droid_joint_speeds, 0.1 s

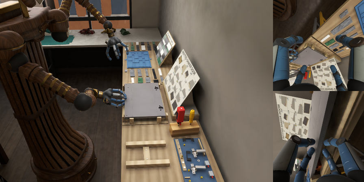R joints 8 66 -129 109 -20 -91 -30, 598 163 61, 91 31 -29, -41 46 -79, 40, tips 0 -29 176, 31 8 178, 3 31 178, -25 -8 176. L joints 107 122 -116 130 118 -28 -76, 441 548 251, 37 -20 -91, -22 93 -30, 150, tips 0 89 179, 82 0 179, 0 -82 179, -82 0 179. Torso joints 402. Base. Camera 1027 -1150 1097, -20 80 -57, 97 24 -1

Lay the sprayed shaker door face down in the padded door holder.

[0.03, -0.09, -0.12, 0.24, -0.12, -0.28, -0.03, 0.75, 0.000, -0.009, 0.002, -0.016, -0.048, 0.010, -0.009, -0.024, 0.007, 0.000, 0.000, 0.000, 0.00, 0.00, 0.00, 0.00, 0.00, 0.00, 0.00, 0.33, 0.000, -0.034, 0.000, -0.035, 0.000, 0.000, 0.000, 0.039, 0.000, 0.035, 0.000, 0.000, -0.001, 0.000, 0.000, 0.00]
